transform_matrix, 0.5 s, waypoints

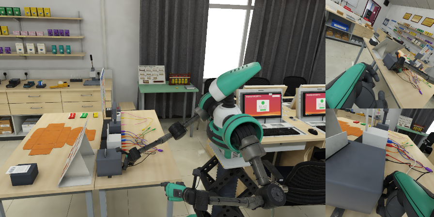R 629 -138 27, 38 -7 -92, -15 -99 1, 1, tips 12 35 106, 18 57 108, 6 46 63, -11 44 56, -22 42 51. L 392 287 217, -14 -91 -40, -99 14 1, 14, tips 17 -27 107, 17 -67 108, 7 -43 75, -10 -41 66, -22 -39 60. Base. Camera 599 1186 934, -15 -92 -35, -99 15 3
right matrix: 0.912 -0.151 0.381 0.629 -0.137 -0.988 -0.066 -0.138 0.387 0.008 -0.922 0.027; gripper: 0.001; thumb: 0.012 0.035 0.106; index: 0.018 0.057 0.108; middle: 0.006 0.046 0.063; ring: -0.011 0.044 0.056; little: -0.022 0.042 0.051
left matrix: -0.045 -0.990 -0.137 0.392 -0.400 0.144 -0.905 0.287 0.915 0.014 -0.403 0.217; gripper: 0.014; thumb: 0.017 -0.027 0.107; index: 0.017 -0.067 0.108; middle: 0.007 -0.043 0.075; ring: -0.010 -0.041 0.066; little: -0.022 -0.039 0.060
base: 0.000 0.000 0.000

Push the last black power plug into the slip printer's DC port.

right matrix: 0.921 -0.099 0.378 0.616 -0.089 -0.995 -0.044 -0.137 0.380 0.007 -0.925 0.056; gripper: 0.012; thumb: 0.017 0.027 0.107; index: 0.018 0.065 0.108; middle: 0.006 0.043 0.070; ring: -0.011 0.042 0.060; little: -0.022 0.040 0.056
left matrix: -0.045 -0.990 -0.137 0.392 -0.401 0.143 -0.905 0.286 0.915 0.014 -0.403 0.217; thumb: 0.017 -0.026 0.107; middle: 0.007 -0.044 0.075; ring: -0.010 -0.041 0.065
